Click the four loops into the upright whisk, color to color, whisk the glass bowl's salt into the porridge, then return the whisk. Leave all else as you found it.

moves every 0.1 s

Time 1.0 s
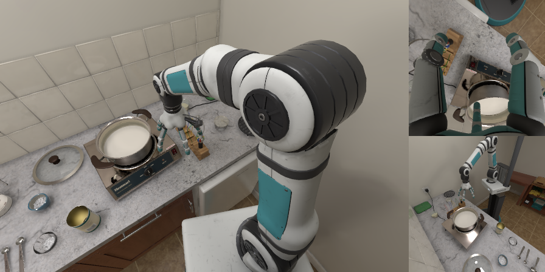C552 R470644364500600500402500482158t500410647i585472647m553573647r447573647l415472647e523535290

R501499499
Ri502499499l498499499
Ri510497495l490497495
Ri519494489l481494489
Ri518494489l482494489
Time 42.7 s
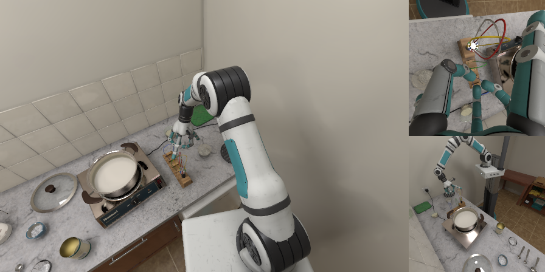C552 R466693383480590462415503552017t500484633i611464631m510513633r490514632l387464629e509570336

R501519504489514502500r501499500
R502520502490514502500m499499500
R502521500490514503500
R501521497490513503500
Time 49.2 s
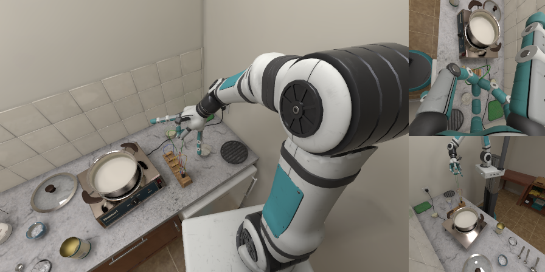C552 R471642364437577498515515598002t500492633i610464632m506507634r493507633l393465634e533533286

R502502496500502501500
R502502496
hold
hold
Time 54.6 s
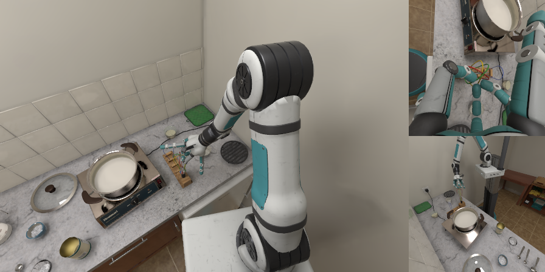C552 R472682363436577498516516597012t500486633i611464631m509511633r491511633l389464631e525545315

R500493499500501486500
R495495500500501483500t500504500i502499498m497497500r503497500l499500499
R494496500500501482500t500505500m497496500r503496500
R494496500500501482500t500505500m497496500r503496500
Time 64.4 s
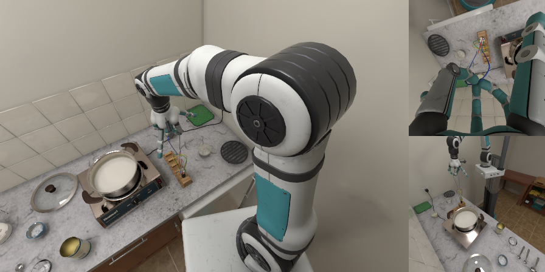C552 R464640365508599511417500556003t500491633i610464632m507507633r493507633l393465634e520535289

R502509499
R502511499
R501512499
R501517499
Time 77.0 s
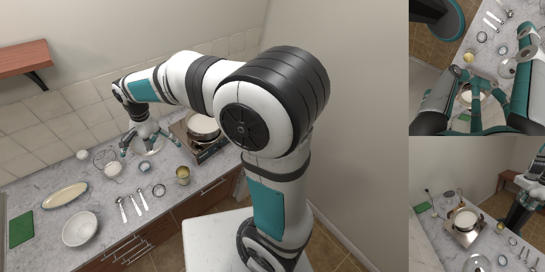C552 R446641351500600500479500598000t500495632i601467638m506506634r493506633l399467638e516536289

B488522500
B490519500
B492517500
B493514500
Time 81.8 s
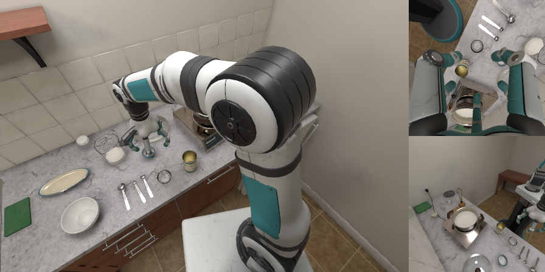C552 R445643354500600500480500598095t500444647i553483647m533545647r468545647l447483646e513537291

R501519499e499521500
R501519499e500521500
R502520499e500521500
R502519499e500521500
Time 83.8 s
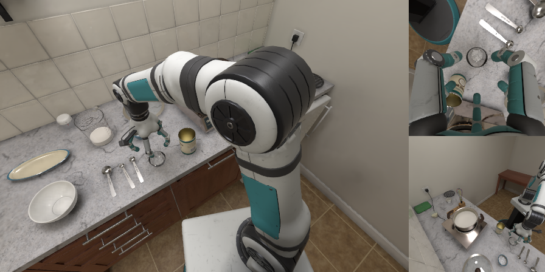C552 R445643354500600500480500598095t500444647i553483647m533545647r468545647l447483646e513536292

R501518499e500520500
R501519499e500520500
R501519499e500520500
R502519499e500520500
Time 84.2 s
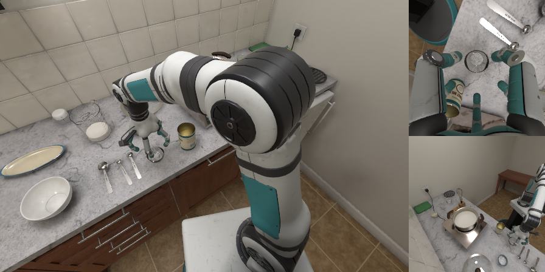C552 R445643354500600500480500598095t500444647i553483647m533545647r468545647l447483646e513537292

R502518499e500520500
R501515500e501520499
R501512500e501519499
R501508499e501513499
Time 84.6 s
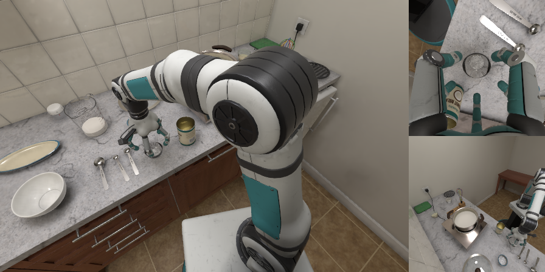C552 R445642354500600500480500598095t500444647i553483647m533545647r468545647l447483646e514537291

R501504499e500506500
hold
hold
R501502499
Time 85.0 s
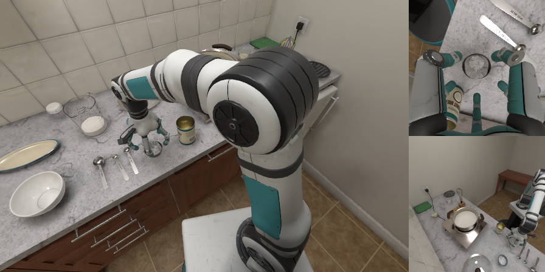C552 R445641354500600500480500598095t500444647i553483647m533545647r468545647l447483646e514537291

R502508499t500502500i498501500m499498500r501498500l502501500
R502515498t500505499i493502499m495494499r504494499l507502499
R501519498500501501500t500503500i497501500m498498500r502498500l503501500
R501519499t500501500i499500500l501500500
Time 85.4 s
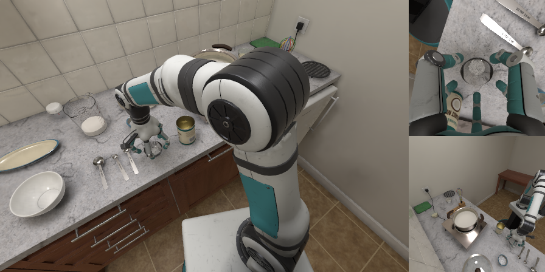C552 R445648354500600500481500598087t500447646i549484646m530541646r470541646l451484646e512538292

R502516499t500505500i494502500m497495500r504495500l505502500
R502514499t500501500i499500500m499499500r501499500l501500500
R501512499t500502500i497501500m498497500r502497500l503501500
R501510499i501500500m501501500r499501500l499500500
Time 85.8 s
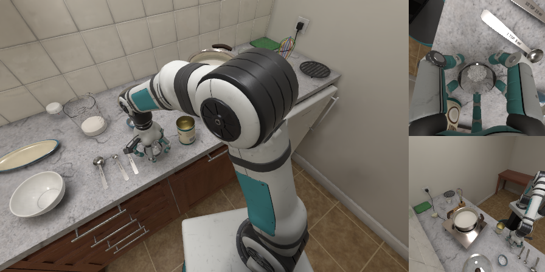C552 R445654354500600500481500598082t500449646i547485646m528539647r472539647l453485646e510539294

R501506499
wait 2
Rt500502500i499500500m499499500r501498500l501500500
Rt500505500i495501500m497496500r503496500l504501500
hold
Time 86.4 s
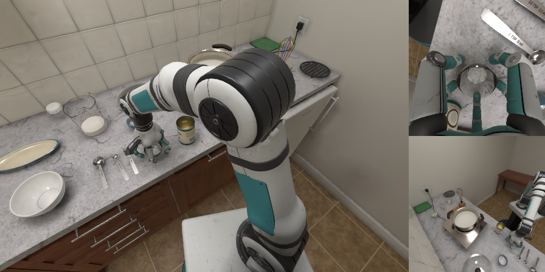C552 R445656353500600500481500598080t500452647i546485646m528539647r472539647l453485646e509539295

Rt500505500m497496500r503496500l504501500
Rt500505500i496502500m497496500r503496500l504501500
Rt500505500i496502500m497496500r503496500l504501500
Rt500505500i496502500m497496500r503496500l504501500
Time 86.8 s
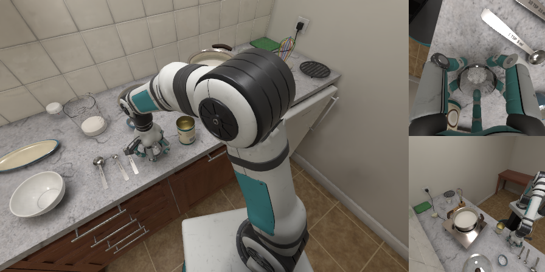C552 R445656354500600500481500598068t500458647i541487646m525534647r475534647l458486646e509539295

Rt500505500i496501500m497496500r503496500l504501500
Rt500502500i495501500m497496500r503496500l504501500
Rt500499500i500499500m501500500r500499500l504502500
Ri501500500m501500500l504502501
Rt500504499i497501499m498497499r503497499l502501500
Rt500509498i490504497m493491497r506491497l507503498
Rt500512497i484505495m489486495r510487495l513504495
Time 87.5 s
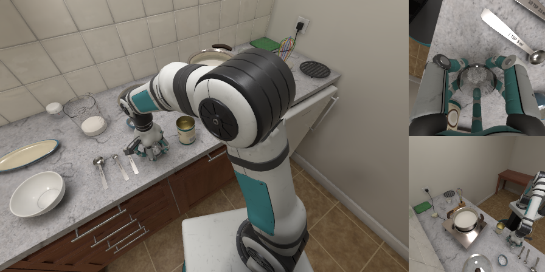C552 R445656354500600500481500598062t500461647i538488646m523532647r477531647l463488647e509539295

Rt500512496i483505495m489485494r510485494l515505494
Rm490486494
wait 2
R502484501
R503468504501501501500
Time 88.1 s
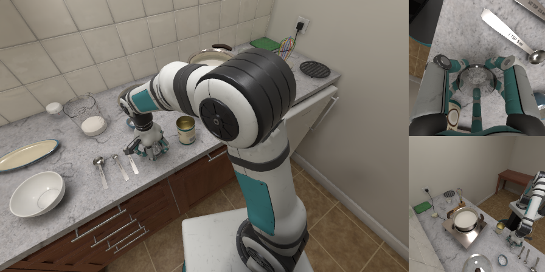C552 R445653354500600500481500598061t500461647i537488646m523531647r477530647l464488646e510539294

R507460513503503503500
R512459523505505505500
R516459530507507507500
R518459532508508507500
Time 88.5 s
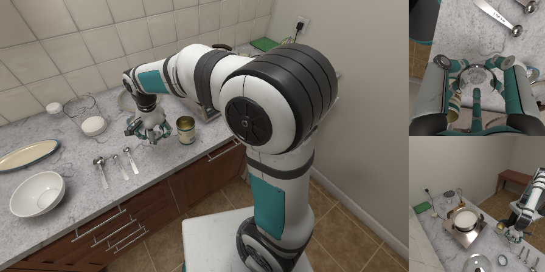C552 R449636363493599507488492599061t500461647i537488646m523531647r477530647l464488646e518535290

R520460532508508507500
R521461532508508506500
R522462533509508506500
R522464534509508506500
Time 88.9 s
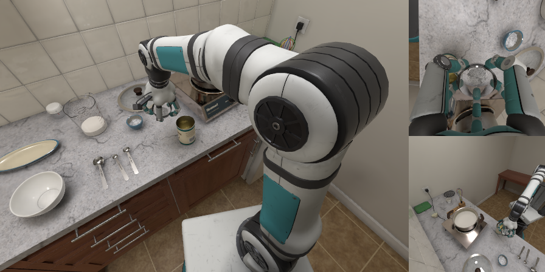C552 R457619378485597521501479598061t500461647i537488646m523531647r477530647l464488646e525533286

R523467536509508506500
R523469538510508506500
R523473540510508505500
R523476542510508505500
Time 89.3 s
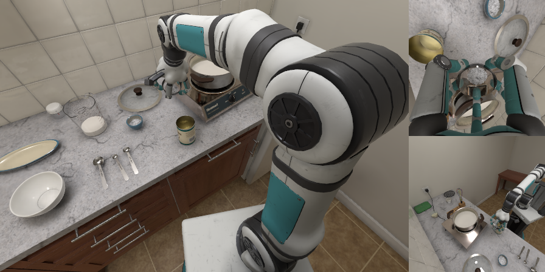C552 R465607393480592534514468594061t500461647i537488646m523531646r477530647l464488646e528533285

R524480544510508504500
R525483545510508504500
R525487545509508504500
R525490545509508504500
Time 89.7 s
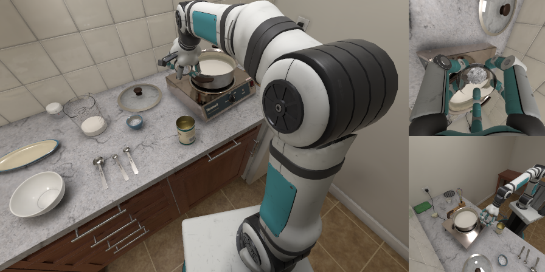C552 R475599413479585549527457586061t500461647i537488646m523531646r477530647l464488646e528534291

R525492546510507503500t500512496i484503495l513506495
R527494546510507503500
R529494545509507503500
R530494544509507502500
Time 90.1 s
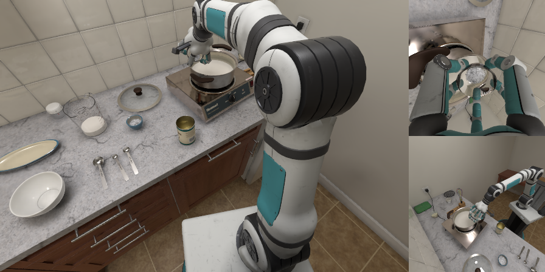C552 R487596434481577561538448577061t500461647i537488646m523531646r478530647l463488646e528537300

R531495542509506502500
R532495539510506502500
R529495532512506502500
R523495522514504502500
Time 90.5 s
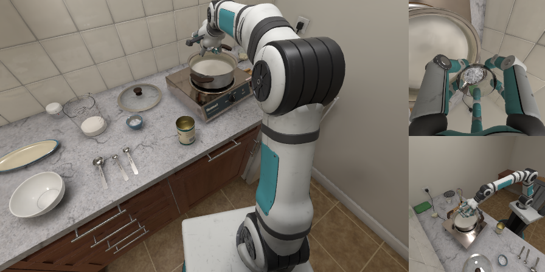C552 R501594454485565575547438563061t500461647i537488646m523531646r478530647l463488646e530541308

R514496510516502503500
R507496501519501503500i485504495m489488495l514505495
R504497495520501503500
R502497493520500504500
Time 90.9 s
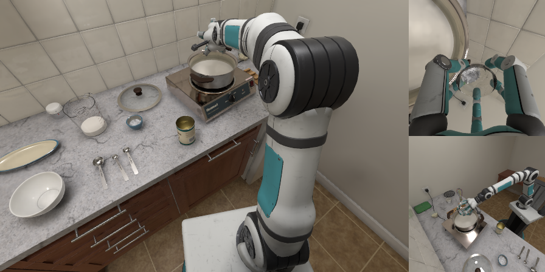C552 R505592457485543589552427544061t500461647i537488646m522531646r477530647l463488646e531539304

R501497493519500504500
R502498494519500503500i484505495m490486494l514505495
R502498494520500503500
R502499493520500503500
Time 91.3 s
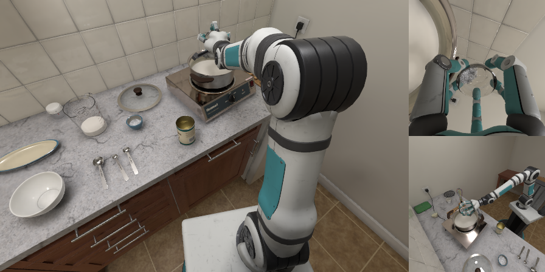C552 R505590455483514598556420521061t500461647i537488646m522531646r477530647l463488646e531538303

R502498493520500503500
R502496493519500504500
R502492493519500504500
R502489493520500503500
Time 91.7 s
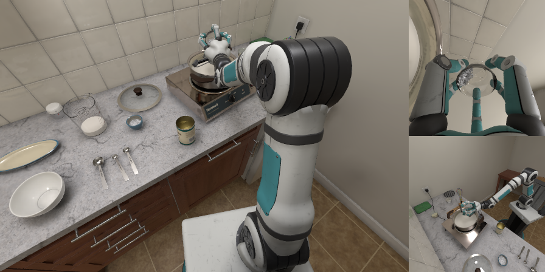C552 R506588452483486598560420498061t500461647i537488646m522531646r477530647l463488646e530540308

R502487494519500503500
R502488495517500503500
R502492497511500502500
hold
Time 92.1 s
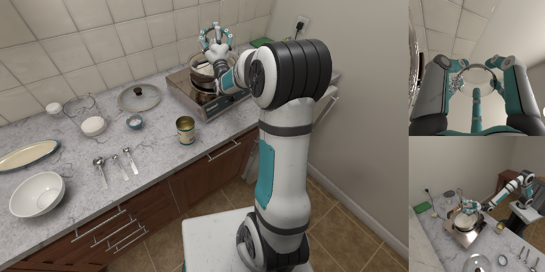C552 R506584450484464592563424481061t500461647i537488646m522531646r477530647l463488646e529544314

hold
hold
hold
hold
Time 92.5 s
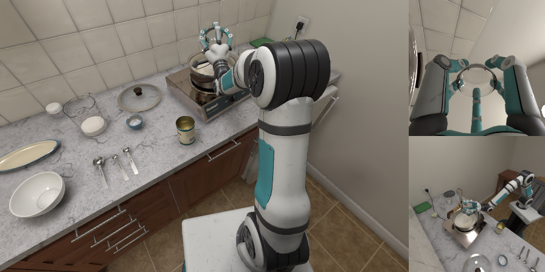C552 R506583450484462591563425480061t500461647i537488646m522531646r477530647l463488646e529544314

hold
hold
hold
hold
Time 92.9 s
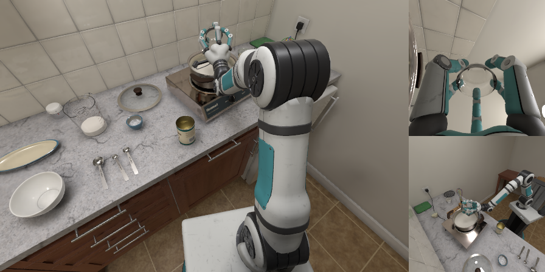C552 R506583450484462591563425480061t500461647i537488646m522531646r477530647l463488646e529544314

hold
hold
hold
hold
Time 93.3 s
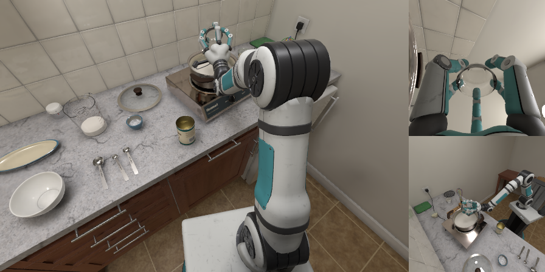C552 R506583450484462591563425480061t500461647i537488646m522531646r477530647l463488646e529544314

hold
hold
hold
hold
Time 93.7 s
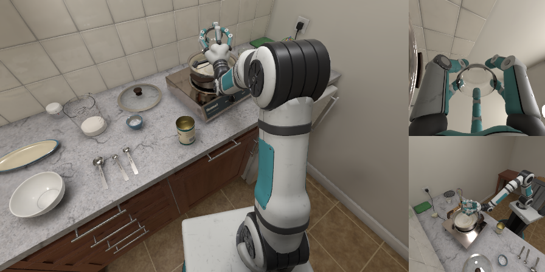C552 R506583450484462591563425480061t500461647i537488646m522531646r477530647l463488646e529544314

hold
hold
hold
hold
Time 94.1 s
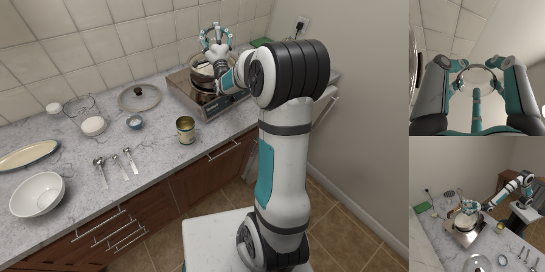C552 R506583450484462591563425480061t500461647i537488646m522531646r477530647l463488646e529544314

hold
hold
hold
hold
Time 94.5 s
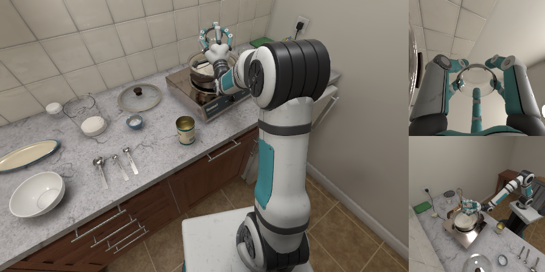C552 R506583450484462591563425480061t500461647i537488646m522531646r477530647l463488646e529544314

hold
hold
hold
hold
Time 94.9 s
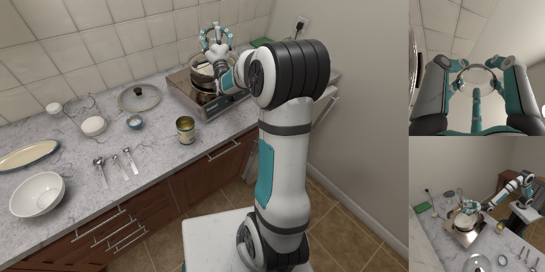C552 R506583450484462591563425480061t500461647i537488646m522531646r477530647l463488646e529544314

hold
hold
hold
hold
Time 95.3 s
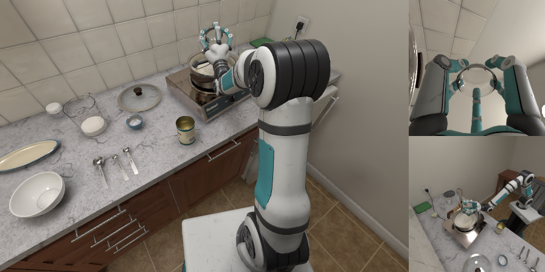C552 R506583450484462591563425480061t500461647i537488646m522531646r477530647l463488646e529544314

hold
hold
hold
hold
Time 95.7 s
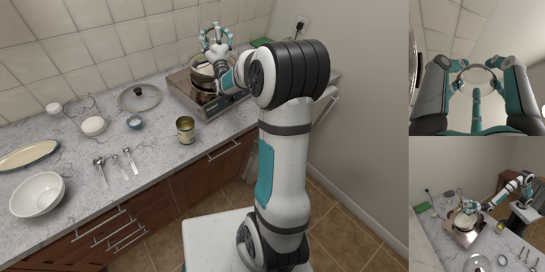C552 R506583450484462591563425480061t500461647i537488646m522531646r477530647l463488646e529544314

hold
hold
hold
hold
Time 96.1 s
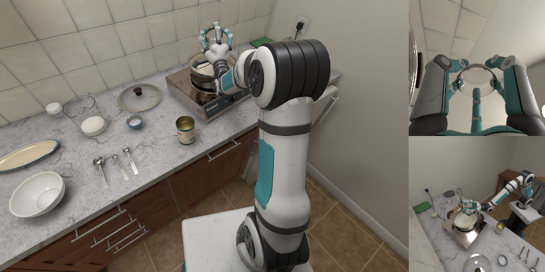C552 R506583450484462591563425480061t500461647i537488646m522531646r477530647l463488646e529544314

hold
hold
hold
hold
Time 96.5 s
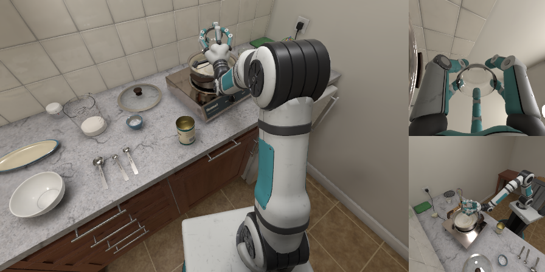C552 R506583450484462591563425480061t500461647i537488646m522531646r477530647l463488646e529544314

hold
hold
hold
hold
